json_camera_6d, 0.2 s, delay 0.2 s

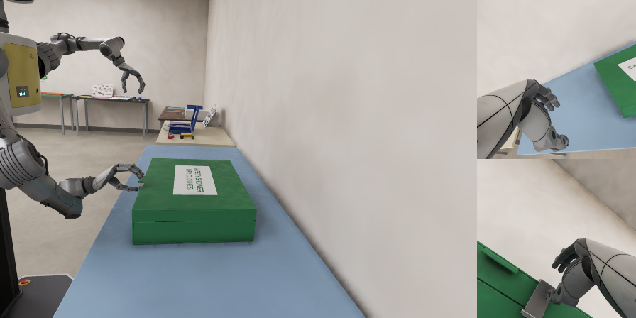R -393 87 1098, 89 36 28, 42 -89 -17, 45, tips 14 20 134, 25 81 136, 6 82 135, -11 82 131. L -580 -375 1548, -8 96 26, -86 7 -50, 59, tips 12 -13 134, 25 -88 135, 7 -89 135, -11 -89 131. Base. Camera 557, 8 -96 -26
{"right": {"position": [-0.393, 0.087, 1.098], "rotation": [-0.187, -0.270, 0.944, 0.416, -0.893, -0.173], "gripper": 0.045, "thumb": [0.014, 0.020, 0.134], "index": [0.025, 0.081, 0.136], "middle": [0.006, 0.082, 0.135], "ring": [-0.011, 0.082, 0.131]}, "left": {"position": [-0.580, -0.375, 1.548], "rotation": [0.501, 0.262, -0.825, -0.862, 0.066, -0.502], "gripper": 0.059, "thumb": [0.012, -0.013, 0.134], "index": [0.025, -0.088, 0.135], "middle": [0.007, -0.089, 0.135], "ring": [-0.011, -0.089, 0.131]}, "base": [0.000, 0.000, 0.000]}

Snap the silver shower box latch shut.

{"right": {"position": [-0.389, 0.086, 1.098], "rotation": [-0.187, -0.270, 0.944, 0.416, -0.893, -0.173], "gripper": 0.045, "thumb": [0.014, 0.020, 0.135], "index": [0.025, 0.081, 0.136], "middle": [0.006, 0.082, 0.135], "ring": [-0.011, 0.082, 0.131]}, "left": {"position": [-0.580, -0.375, 1.548], "rotation": [0.501, 0.262, -0.825, -0.862, 0.066, -0.502], "gripper": 0.059, "thumb": [0.013, -0.014, 0.134], "index": [0.025, -0.088, 0.135], "middle": [0.007, -0.089, 0.135], "ring": [-0.011, -0.089, 0.131]}, "base": [0.000, 0.000, 0.000]}
